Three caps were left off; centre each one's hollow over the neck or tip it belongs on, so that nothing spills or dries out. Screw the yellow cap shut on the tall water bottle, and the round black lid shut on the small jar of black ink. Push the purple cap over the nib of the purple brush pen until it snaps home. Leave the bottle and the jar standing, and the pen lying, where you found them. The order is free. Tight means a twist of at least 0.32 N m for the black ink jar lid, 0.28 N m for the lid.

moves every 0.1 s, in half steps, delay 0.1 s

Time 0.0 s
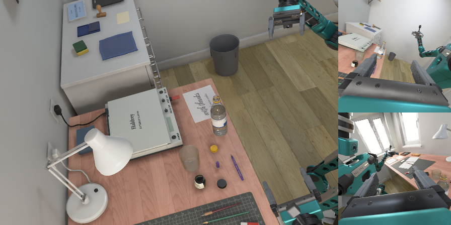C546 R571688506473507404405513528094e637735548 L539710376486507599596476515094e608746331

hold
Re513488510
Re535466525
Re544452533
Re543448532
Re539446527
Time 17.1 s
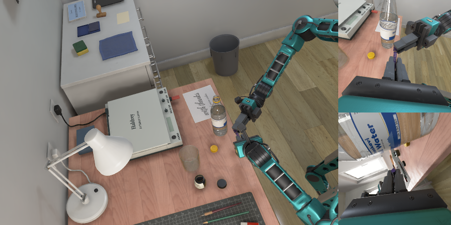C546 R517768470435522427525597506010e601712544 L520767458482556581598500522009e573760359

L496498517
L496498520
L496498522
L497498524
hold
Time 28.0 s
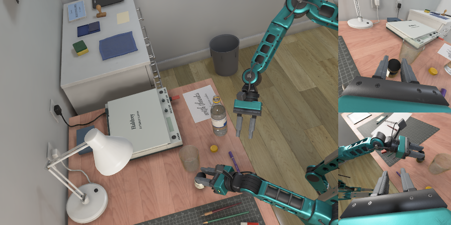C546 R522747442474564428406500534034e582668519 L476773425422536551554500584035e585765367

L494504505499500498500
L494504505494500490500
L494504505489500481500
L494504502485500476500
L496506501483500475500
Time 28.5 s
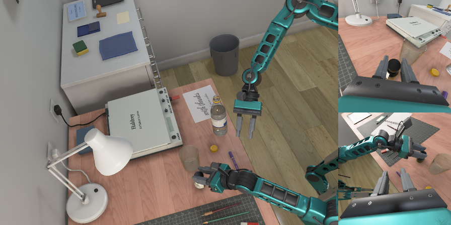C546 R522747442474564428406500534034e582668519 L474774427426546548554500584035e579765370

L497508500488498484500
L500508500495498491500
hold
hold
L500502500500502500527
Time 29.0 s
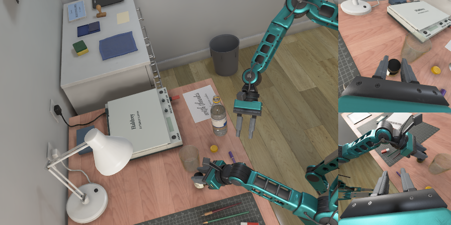C546 R522747442474564428406500534034e582668519 L474776427431558544554500584035e576764372

hold
L500502500500500500500
hold
hold
hold
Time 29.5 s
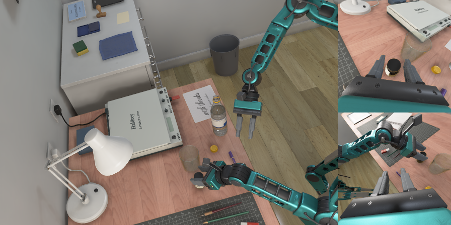C546 R522747442474564428406500534034e582668519 L474776427431557544554500584061e576764371

hold
L498508501504500507500
L498520501509500513500
L500534500514500522500
L500540500518500527500
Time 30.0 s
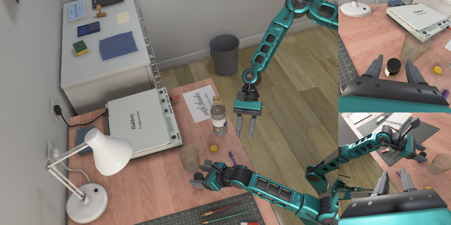C546 R522747442474564428406500534034e582668519 L474779427427550547554500584062e580765370

L500536500515500524500
L499524498510500518500
L500512500505500509500
hold
hold
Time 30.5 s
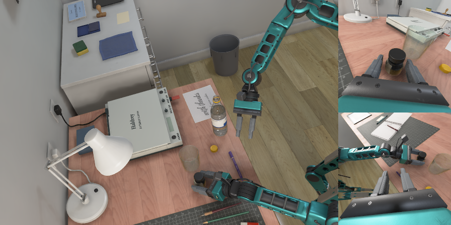C546 R522747442474564428406500534034e582668519 L474786427420533551554500584062e584765367

R500500500500500500515 L500500500500500500460
L500500500500500500460
L500500500500500500460
L500500500500500500460
L500500500500500500460
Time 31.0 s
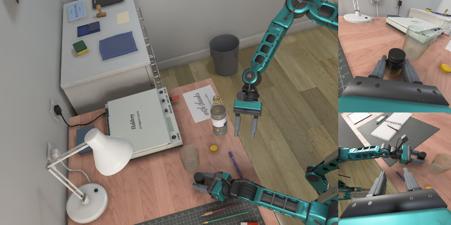C546 R522747442474564428406500534049e582668519 L474786427420533551554500584044e584765367

L500500500500500500490
R500500500502498499500 L500498500500500500490
R500500500504492502500 L500492500500500500490
R502502499508484506500 L502484499
R503506500515470511500 L507472496
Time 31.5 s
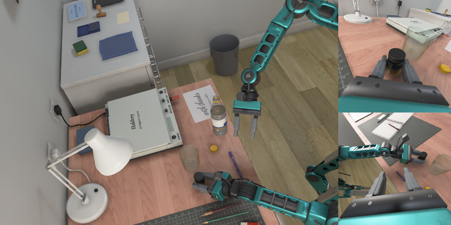C546 R522747442477566428404497528049e582667517 L474784427421533551554500584044e584765367

R503508500523454514500 L516462491500504500500
R503508500527446516500e484500461 L538462483501508502500
R501508502528442518500e484512469 L558470482501510502500
R503508503530440519500e485520476 L569480501500512500500
R502510506530438519500e486520475 L573488524500514500500
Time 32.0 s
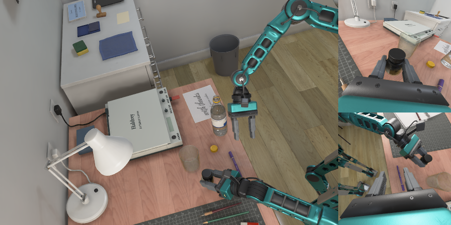C546 R523749443499581441405481475049e578669508 L486776424424533557560501580044e592764358

R501510507530438519500e486520472 L572494541500514500500
R498508507530440519500e487518469 L570496548500514500500
R498508507530440519500e487520469 L567498550502514499500
R497508505531440521500e488520471 L564498553502514499500
R495508507531440521500 L561498553500512500500
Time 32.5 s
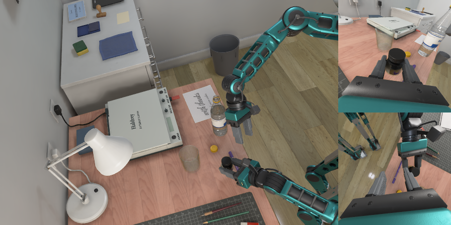C546 R522752445509595471441482421049e574674500 L505775437433533566570500571044e602764358

R494508508530440519500e494504466 L560500551501512502500
R494506508528444518500e495504473 L552500542501510502500e534504524
R494506505524450516500e497508481 L540500534500508500500e529504525
R495502504518464511500e498504489 L527498525500506500500e515502514
R496502501511478506500 L516500513500504500500
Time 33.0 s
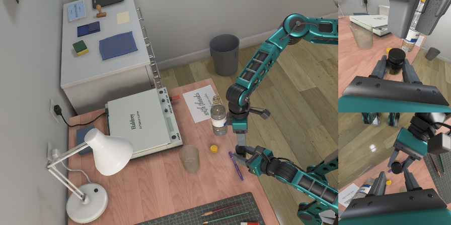C546 R521753446502600498487498401049e573676494 L518775448438532572576500565044e610765364

R498502501505490503500 L508502506
hold
L500500500
hold
hold
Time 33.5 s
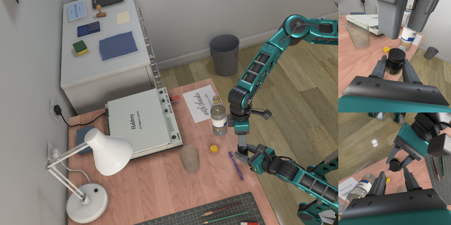C546 R521754446500600500492500400049e573675493 L519775449439532572576500565044e610765364

hold
hold
R500510500
R500524500
R500544500e495536507
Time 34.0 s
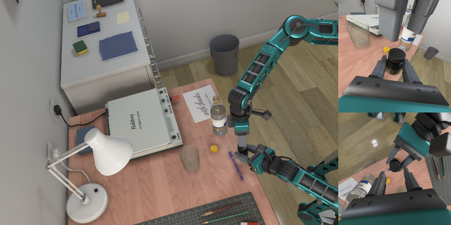C546 R521756447500600500492500400049e572677493 L519775449439532572576500565044e610765364

R500556500e493546504
R500548500498500501500
R499532498
R500516500
R500504500
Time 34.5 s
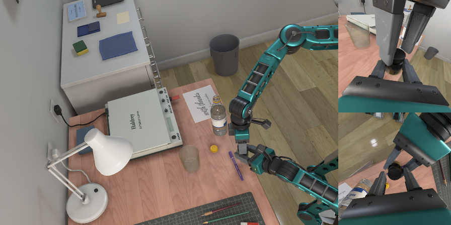C546 R520767447500600500492500400049e571685493 L519775449439532572576500565044e610765364

hold
hold
R500500500500500500492
hold
hold
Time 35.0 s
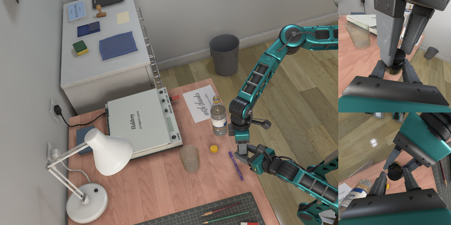C546 R521767447500600500492500400041e571685493 L519775449439532572576500565044e610765364

R500500500500500500492
hold
R500500500500500500492
hold
R500500500500500500492
R500500500500512500500e500504503
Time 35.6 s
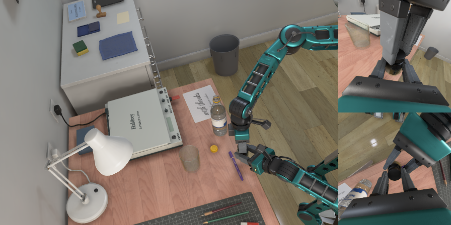C546 R521767447500600500492500400035e571685493 L519775449439532572576500565044e610765364

R500500500500534500500e498510504
R500500500500560500500
R500502500500582500500
R500502500500594500500e500502500
R500500500500598500500e500510506
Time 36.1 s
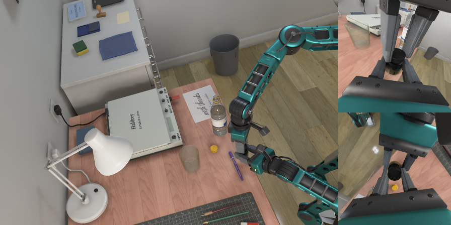C546 R521767447500600500443500418035e571686493 L519775449439532572576500565044e610765364

R501500502500600500500
R501500502500600500500
R500502500500598500500e500502500
R500500500500598500500
R500500500499598498500
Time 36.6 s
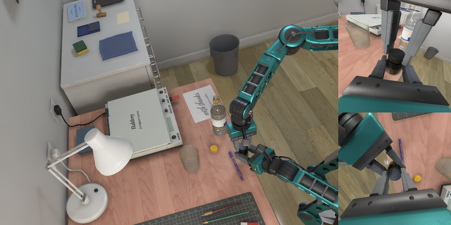C546 R521767447500600500400500498035e571686494 L519775449439533572576500565044e610765364

R500500500499598498500
R500500500500600500500e501504504
R502500499500600500500
R502502499500598500500
R502500499500598500500e501500502
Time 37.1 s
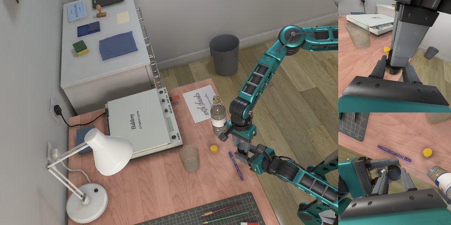C546 R521767447500600500440500580035e571685493 L519775449439533572576500565044e610765364

R500500500499600498500
R500502500499598498500e500504500
R500500500500598500500
R502500499500598500500e500504503
R502500499500598500500
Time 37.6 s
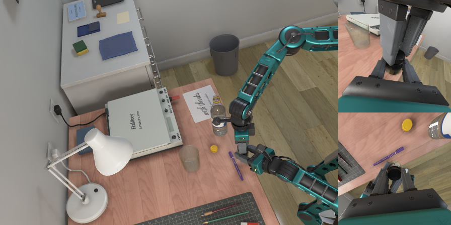C546 R521767447500600500530500595035e571686493 L519775449439533572576500565044e610765364

R500502500498600501500
R500500500498600501500e500498503
R500500500500598500500e500510506
R500502500500590500500
R500502500500580500500
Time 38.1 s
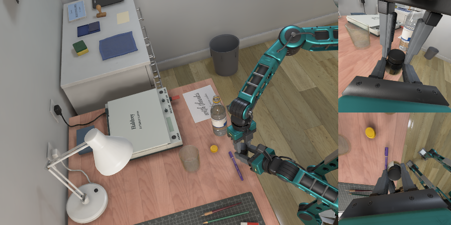C546 R521767446500600500595500533035e571687493 L519775449439532572576500565044e610765364

R500500500500564500500
R500500500498548501500
R500500500498538501500
R500500500500530500500
R499500498500524500500
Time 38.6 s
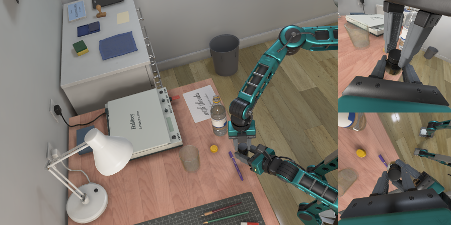C546 R521767447500600500599500485036e571685493 L519775449441532574578500563044e608765361

L499500498500492500500
L499500498500490500500
L499500498500490500500
hold
hold
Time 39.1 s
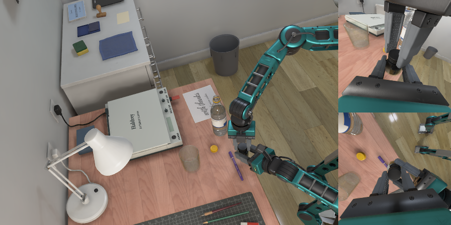C546 R521767446500600500598500480035e571685493 L519775449439533573577500564044e610765363

R498500501500506500513
hold
hold
hold
L500498500
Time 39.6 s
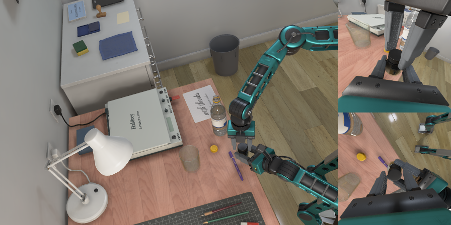C546 R521767447500600500598500478048e571685493 L519775449437533571575500566044e612765365

L500498500500502500500
R502494499
R502480499 L500500500500502500500
R500458503501498502500 L499502498
R498434510504494505500 L497506500
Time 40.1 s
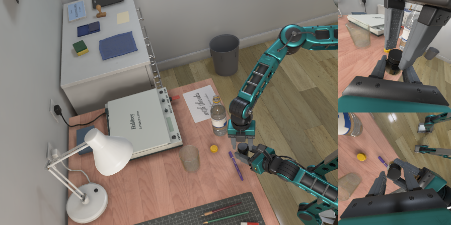C546 R521764446500600500597500477048e571682493 L519775448438533572576500565044e611765364

R499434527509480511500 L490506495
R502454551517462523500 L480504489500498500500
R502474564523450530500 L467504483500494500500
R502484564525446532500 L457504481500492500500
R500486558525444532500 L448504476500490500500
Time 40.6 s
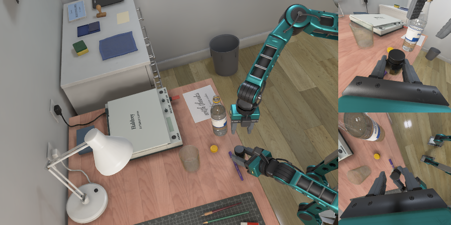C546 R521751458479597512597520510048e577666503 L513776446436533570574500567044e606766364

R497486555525446532500 L441506472498488501500
R499486551525446532500 L439506468498488501500
R501486550526446530500e527488556 L440506470500488500500
R501486547526446530500e525522584 L440506470500488500500
R498486547525446532500e531536594 L438506471500488500500
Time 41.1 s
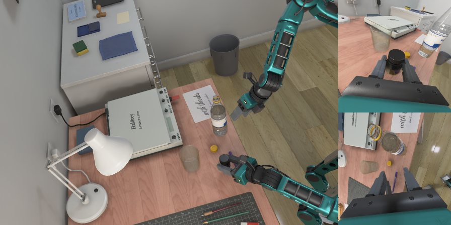C546 R521747473444582513568537563048e586660518 L497778438429533563566500575044e598766366

R498484544523446533500e540540592 L440506470500488500500
R501484541523446533500e551552599 L440506470500488500500
R502484543526446533500e563564601 L441504472500488500500
R501482544526446533500e578570597 L445506473500488500500
R504482539522448531500e595596595 L458510478500492500500
